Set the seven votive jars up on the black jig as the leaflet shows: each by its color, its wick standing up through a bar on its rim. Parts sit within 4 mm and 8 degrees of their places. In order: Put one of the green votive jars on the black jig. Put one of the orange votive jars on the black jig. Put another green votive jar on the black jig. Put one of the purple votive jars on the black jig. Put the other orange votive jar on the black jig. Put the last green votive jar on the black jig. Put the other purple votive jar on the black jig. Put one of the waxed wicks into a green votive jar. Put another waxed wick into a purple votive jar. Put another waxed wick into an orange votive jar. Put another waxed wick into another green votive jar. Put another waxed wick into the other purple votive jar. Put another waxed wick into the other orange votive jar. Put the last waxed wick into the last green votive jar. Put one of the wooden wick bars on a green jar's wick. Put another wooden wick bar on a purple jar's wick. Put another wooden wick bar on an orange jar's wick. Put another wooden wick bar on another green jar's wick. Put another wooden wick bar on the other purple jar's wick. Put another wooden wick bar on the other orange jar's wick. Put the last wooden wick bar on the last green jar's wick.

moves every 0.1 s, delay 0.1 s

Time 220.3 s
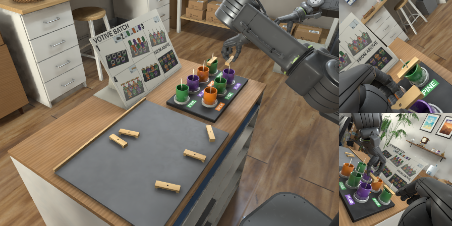C538 R619622542466590472406466505080t513490603i518589604m503590605r489590602l476588586e715589510 L564635514500600500581500441014t513476605i520448605m505450605r491465547l482465543e546562440

L500519498t499491498m500505498r500499499
L500518498
L500518498e502509504
L500515498
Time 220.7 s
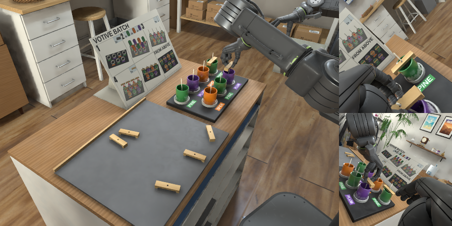C538 R619622542466590472406466505080t513490603i518589604m503590605r489590602l476588586e715589510 L564642514499600500581500441014t512476605i520449605m505450605r491464547l482465543e546566441

L500513498
L501509498
L500506498
hold
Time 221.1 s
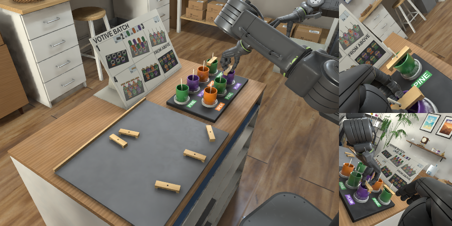C538 R619622542466590472406466505080t513490603i518589604m503590605r489590602l476588586e715589510 L564646514499600500581500441014t512476605i520449605m505450605r491464547l482465542e546568442

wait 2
L500499499
hold
L500500499t500495499i500501500m500503499
Lt501500500i500501500m500501500
Lt500501500i500499500m500499500
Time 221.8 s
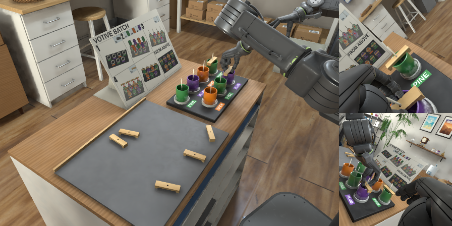C538 R619622542466590472406466505080t513490603i518589604m503590605r489590602l476588586e715589510 L564647514499600500581500441015t512476605i520448605m506449606r491464547l482465542e546568443

L500500499500500499500t500502500i500498500m500498500
Lt500502500i500497500m500497500
Lt500502500i500497500m500497500
L500496498t500507500i500492500m500491500r500501503l500500501
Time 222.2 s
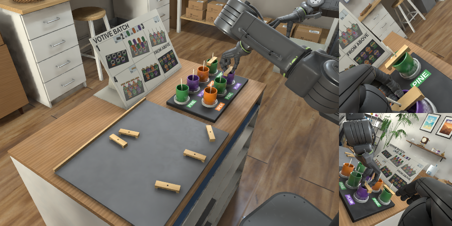C538 R619622542466590472406466505080t513490603i518589604m503590605r489590602l476588586e715589510 L564647514500600500581500441020t513479605i520446605m506447606r491464547l482465542e546569443

L500491498t500510500i500488500m500487500l500501504
L500482498m500488500r500501506l500501503
L500471499m500494500r500501504l501501505
L499465497500501500500t500501500r500500503e499479492
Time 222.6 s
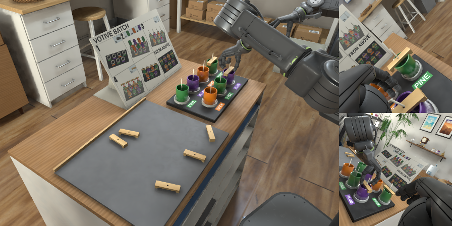C538 R619622542466590471406466505080t513490603i518589604m503590605r489590602l476588586e715589510 L564643514500600500581500441041t512488605i520435606m506434606r491465552l482466546e546567442

L496467494500502500500r500500502l500501503
L490474486500505500500
L483483475500510500500r500500501l500500501
L476489464500514500500r500500501
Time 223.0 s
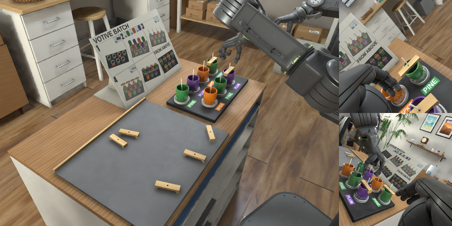C538 R619622542466590471406466505080t513490603i518589604m503590605r489590602l476588586e715589510 L563633511500600500578500438042t512488605i520434606m506433606r492466554l482468549e544561438

L471494455500517500500
L470496450499519500500r500501501e462492443
L470497447499519500500e465495439
L471498446499520500500e468498434
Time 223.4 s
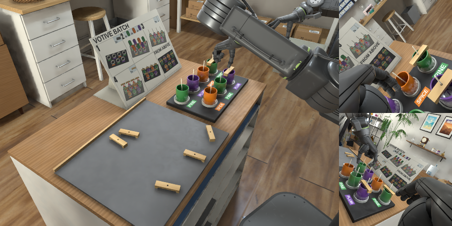C538 R619622542466590471406466505080t513490603i518589604m503590605r489590602l476588586e715589510 L553631497500600500565500424042t512488605i520434606m506433606r492466555l482467550e532557423

L472499446499520500500e468510429
L473500445499520499500e470521424
L474501445499520499500e474533420
L474501444500520500500e483534419
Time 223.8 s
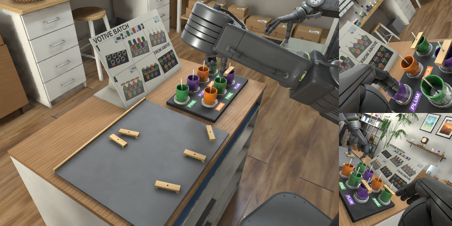C538 R619622542466590471406466505080t513490603i518589604m503590605r489590602l476588586e715589510 L544631479500600500545500411042t512488605i520434606m506433606r492466556l482467550e520559399

L476502444500520500500e492536419
L477503444500520500500e501535421
L479504444499520500500e508539423
L479505443499520500500
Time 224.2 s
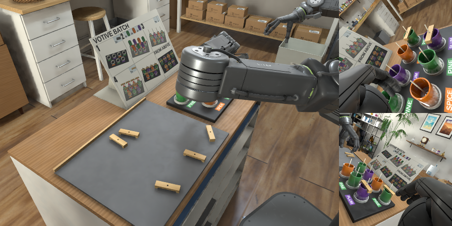C538 R619622542466590471406466505080t513490603i518589604m503590605r489590602l476588586e715589510 L535631461500600500523500403042t512488605i520434606m506433606r492466556l482467550e516571371

L480506442499520500500
L482507442499520500500
L483508442499520500500
L485511442499520499500
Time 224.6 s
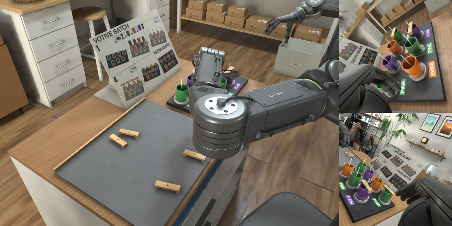C538 R619622542466590472406466505080t513490603i518589604m503590605r489590602l476588586e715589510 L529633442499600500500500400042t512488605i520434605m506433606r492466556l482467550e522584347

L486513441499520499500
L487517441500520499500e536529463
L488520442500519500500
L490526445499518500500
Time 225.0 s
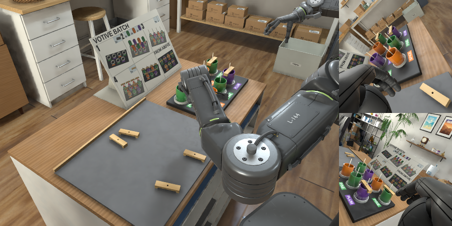C538 R619622542466590471406466505080t513490603i518589604m503590605r489590602l476588586e714589511 L524638423500600501477500403042t512488605i520434605m506433606r492466556l482467550e534594330

L492533450499517500500
L494536459499514500500
L496535471499510500500
L498529482e505503497
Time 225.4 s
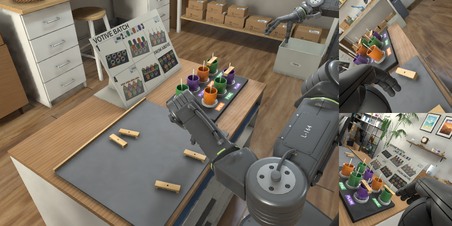C538 R619622542466590472406466505080t513490603i518589604m503590605r489590602l476588586e714589511 L521649407500600501460501408042t512488605i520434605m506433606r492466556l482467550e544600323

L500521491e501502500
L501513496499501500500e500503501
hold
L500502499
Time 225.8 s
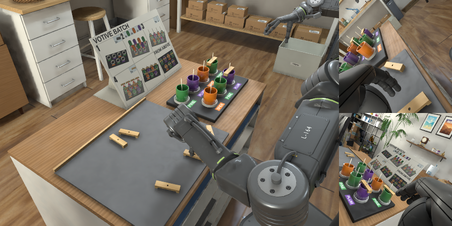C538 R619622542466590472406466505080t513490603i518589604m503590605r489590602l476588586e714589511 L520656404500600500457500410042t512488605i520434605m506433606r492466556l482467550e546601322

hold
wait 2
L501503500t500495500i500505500m500506500
L501508500501500500500e497493500
L501513499t500494500i500506500m500506500e494489502
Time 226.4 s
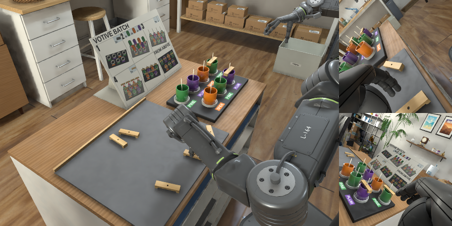C538 R619622542466590472406466505080t513490603i518589604m503590605r489590602l476588586e714589511 L520656404500600500457500410040t512487605i520435606m506434606r492466556l482467550e546601322

L500516499t500494500i500506500m500506500e492487503
L500514500t500494500i500506500m500506500e493488502
L500510500t500494499i500506499m500506499e494492503
L501505500t500494499i499506499m500506499e496495502
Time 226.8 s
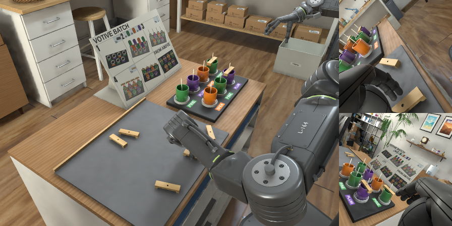C538 R619622542466590472406466505080t513490603i518589604m503590605r489590602l476588586e714589511 L520661404500600500457500410024t513480605i520443606m506443606r492466556l482467550e543597323

Lt500495500i500505500m500506500
L501500499t500496500m500505500
Lt500498499i500499500m500501499
Lt501493497i499501499m499502498r500499498l500500499
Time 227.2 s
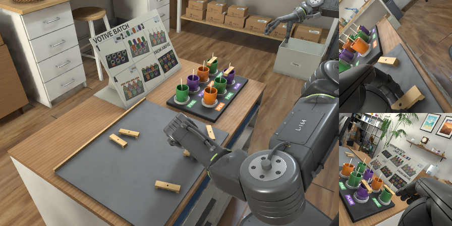C538 R619622542466590472406466505080t513490603i518589604m503590605r489590602l476588586e714589511 L520662404500600500457500410015t513476605i520448606m506448606r492466556l482467550e543596323

Lt501491497i499502499m499503498r500500497l501500498
Lt501491498i499504499m499505498
Lr500500498l501499498
Lr500500498l501500498
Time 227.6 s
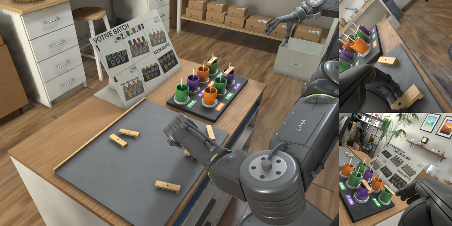C538 R619622542466590472406466505080t513490603i518589604m503590605r489590602l476588586e714589511 L520663404500600500457500410014t513474604i520447605m505448605r492466553l482467548e543596323

Lt500492498i500504499r500500498l500500498
hold
Lr500500498l500500498
L501497500
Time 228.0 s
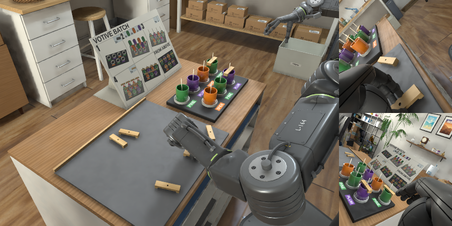C538 R619622542466590472406466505080t513490603i518589604m503590605r489590602l476588586e714589511 L520663404500600500457500410014t513474604i520447605m505448605r492466551l482467546e543596323

L501494499
L501486499i499504499r500499498l500499499
L500477499
L501467504500498500500
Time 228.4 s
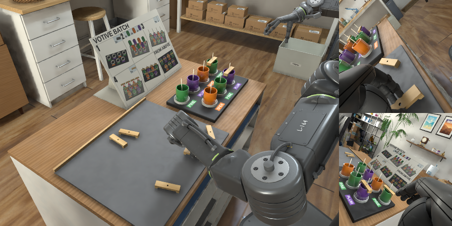C538 R619622542466590472406466505080t513490603i518589604m503590605r489590602l476588586e714589511 L520660404500600500457500410014t513474604i520447605m505448605r492466549l482466544e543596323

L502459511500496500500
L504457522500492500500
L505459535500487500500r500499499l500499499
L507465546500483500500
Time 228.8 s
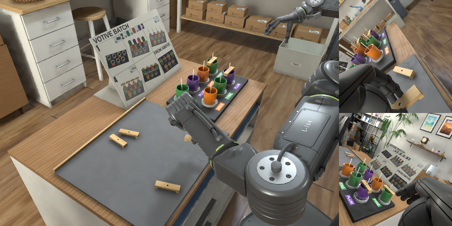C538 R619622542466590472406466505080t513490603i518589604m503590605r489590602l476588586e714589511 L521647408500600500462500407014t513474604i520447605m505448605r492466548l482466544e544595322

L508472552500481500500
L508478555501480500500
L509483556501480500500
L509486557502480500500
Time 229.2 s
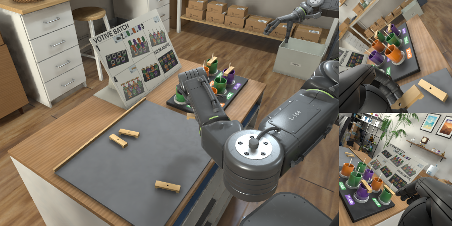C538 R619622542466590472406466505080t513490603i518589604m503590605r489590602l476588586e714589511 L523638426500600499483499401014t513474604i520448605m505448605r492465547l482465543e535591330

L509489557501479500500
L509490557501479500500
L509492557501479500500e471479558
L509494557502479500500e475477564
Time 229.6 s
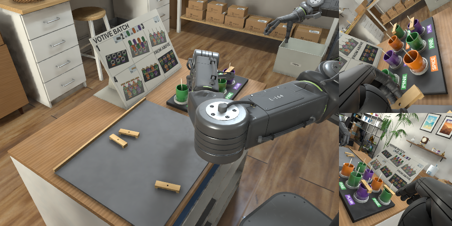C538 R619622542466590472406466505080t513490603i518589604m503590605r489590602l476588586e714589511 L526634445500600499507499400014t513474604i520448605m505448605r492465547l482465543e523585345

L509495557501479501500
L508496557501479501500
L508496558501479501500t499493498m501504499r499499500
L509497558501479501500
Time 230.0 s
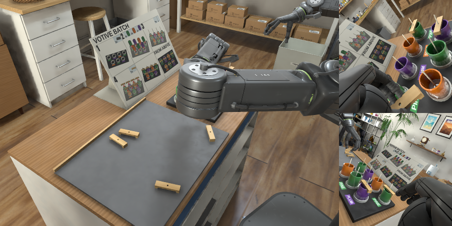C538 R619622542466590472406466505080t513490603i518589604m503590605r489590602l476588586e715589510 L529632464500600499531499405014t513474604i520448605m505448605r492465547l482465543e516578367

L509498557501479501500
L509499557501479501500
L508500557501479501500e512493571
L508500557501479501500
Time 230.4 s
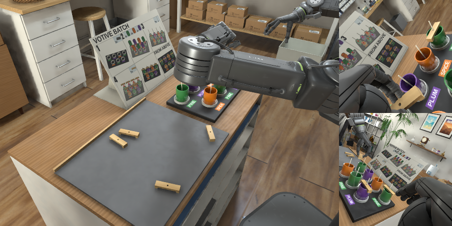C538 R619622542466590472406466505080t513490603i518589604m503590605r489590602l476588586e715589510 L532632484500600499553499415014t511475604i520448605m506448606r491464547l482465543e515574392

L508499557501479501500
L508499556501479501500e528497566
L507500554500480501500t501492498m499505498e535490564
L507500548500482501500e538487558
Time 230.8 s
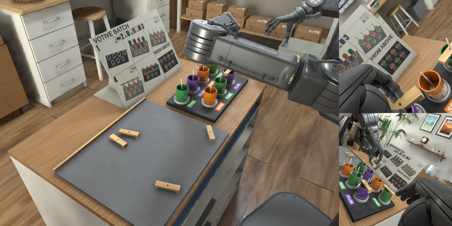C538 R619622542466590472406466505080t513490603i518589604m503590605r489590602l476588586e715589510 L535632504501600500572499431014t511475604i520448605m506448606r491464547l482465543e522573415

L505499539501485501500e534490546
L504498528501489501500e526496532
L501498518501493501500
L500499510501496501500
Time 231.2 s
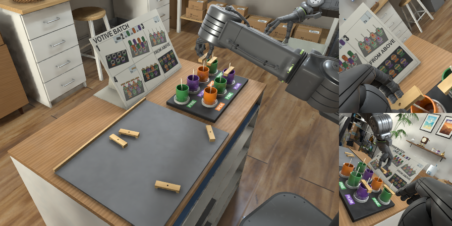C538 R619622542466590472406466505080t513490603i518589604m503590605r489590602l476588586e715589510 L537632517500600500582499443014t512475604i520448605m505448605r491464547l482465543e533570431

hold
hold
Lt502492498i499504499
hold
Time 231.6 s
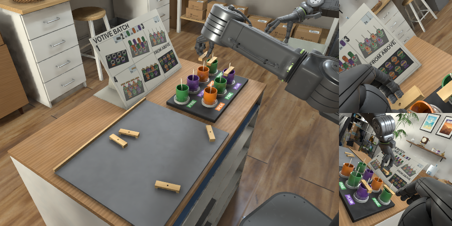C538 R619622542466590472406466505080t513490603i518589604m503590605r489590602l476588586e715589510 L537632519500600500584500445014t512475604i520448605m505448605r491464547l482465543e536570434

hold
hold
hold
L499499497
hold
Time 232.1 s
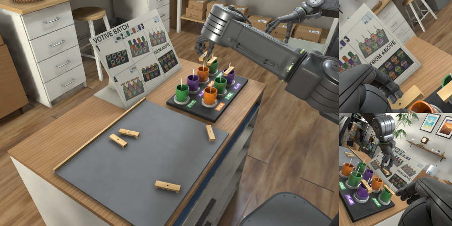C538 R619622542466590472406466505080t513490603i518589604m503590605r489590602l476588586e715589510 L537632519500600500584500445014t513475604i519448605m505448605r491464547l482465543e536570434

hold
L499500498
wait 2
L500502499500501499500
L501505499500502499500
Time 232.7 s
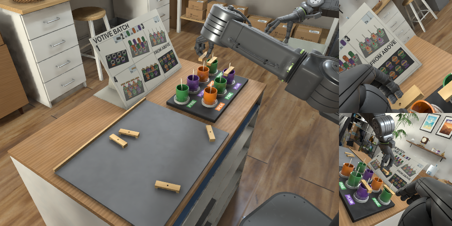C538 R619622542466590472406466505080t513490603i518589604m503590605r489590602l476588586e715589510 L537632518500600500584501445014t513475604i519448605m505448605r491464547l482465543e535570434

L501511499
L501516498500502500500
L501519498
L500520498
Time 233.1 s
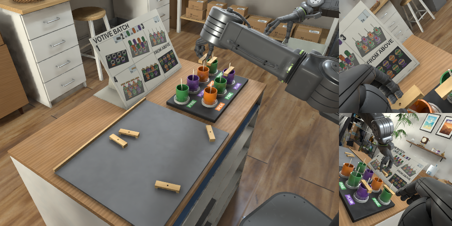C538 R619622542466590472406466505080t513490603i518589604m503590605r489590602l476588586e715589510 L537635519500600500583500444014t513475604i519448605m505448605r491464547l482465543e535572434

L500520499t500493498
L500520499
L500518499
L500515498e503507505
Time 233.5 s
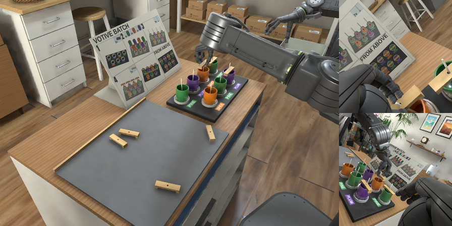C538 R619622542466590472406466505080t513490603i518589604m503590605r489590602l476588586e715589510 L537642519500600500582500443014t512475604i519448605m505448605r491464547l482465543e535576435

L500510498
L500506498
hold
hold
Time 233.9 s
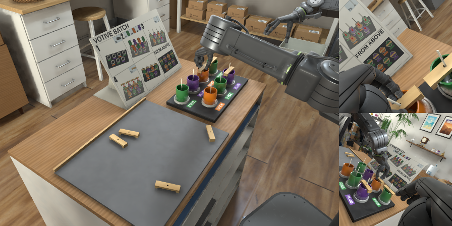C538 R619622542466590472406466505080t513490603i518589604m503590605r489590602l476588586e715589510 L537646518500600500582500443014t512475604i519448605m505448605r491464547l482465543e536577435

L500500499
hold
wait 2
Lt500496499i500502499m500502499
L500500498t499500500i500501500m500501500
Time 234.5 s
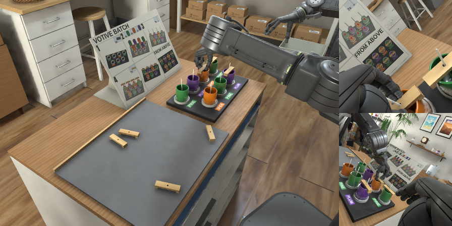C538 R619622542466590472406466505080t513490603i518589604m503590605r489590602l476588586e715589510 L537647519500600500582500443014t512475604i519448605m505448605r491464547l482465543e536578435

Lt500501500i500499500m500499500
Lt500501500i500498500m500498500
Lt500502500i500497500m500497500
L500499499t500503500i500497500m500497500
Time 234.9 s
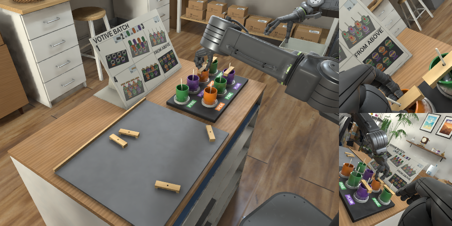C538 R619622542466590472406466505080t513490603i518589604m503590605r489590602l476588586e715589510 L537647518500600500582500443018t512477604i519447605m505447605r491464547l482465543e536578435

L500494499t501508500i500491500m500491500r500502502l500501502
L500487499t501510500i500489500m500487500r500502503l501502503
L500476498i500491500m500490500r501502504l501502504
L500466497500501501500t500504500r500500505
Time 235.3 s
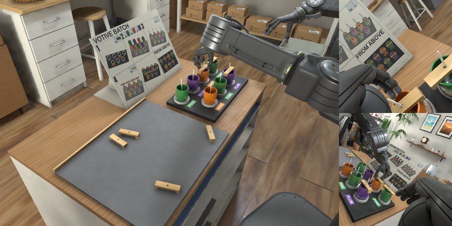C538 R619622542466590471406466505080t513490603i518589604m503590605r489590602l476588586e715589510 L537645519500600500582500443037t513486605i519437605m505436605r491466550l482467545e536577435

L500461492500505501500r500500504
L500462485500511500500l500500501e489476481
L500470478500516500500r500500502l500500501e483480472
L499478473500520499500l500500501e480484467
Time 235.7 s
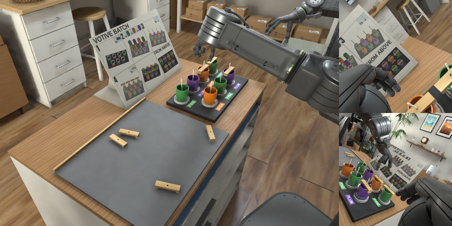C538 R619622542466590471406466505080t513490603i518589604m503590605r489590602l476588586e715589510 L537633516499600500578501437042t513488605i519434605m505433605r492466554l482467548e533571431

L500486470499522499500l500500501e478492464
L500492469499523499500l500500502e479496463
L500496469500524500500
L500499469500524500500
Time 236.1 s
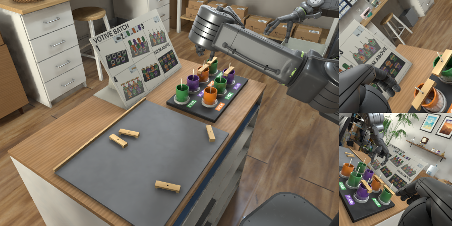C538 R619622542466590471406466505080t513490603i518589604m503590605r489590602l476588586e715589510 L537628507500600500560500420042t512488605i519434605m505433605r492466555l482467549e526566419

L500500469500524500500
L500500469499523499500
L500500470499523499500
L500500470500524499500
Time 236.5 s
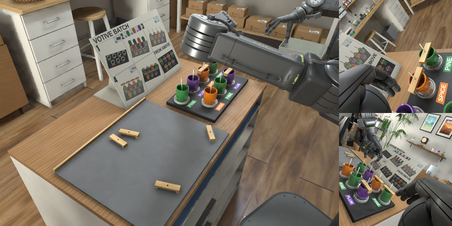C538 R619622542466590471406466505080t513490603i518589604m503590605r489590602l476588586e715589510 L537628497499600500536500407042t512488605i519434605m505433605r492466555l482467550e520567406

L500501470500524500500e491504465
L500501469500524500500e493504467
L500502469500523500500
L500502470500523499500
